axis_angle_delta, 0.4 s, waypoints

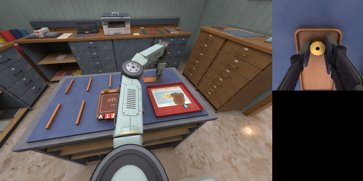R 835 -297 879, -1 0 -100, -100 1 1, 24. Base. Camera 236 -13 1350, 70 -11 -71, -16 -99 0

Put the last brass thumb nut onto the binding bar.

position: 0.0 0.0 2.0; rotation: 0.00 0.00 1.00 1.5; gripper: 1.5
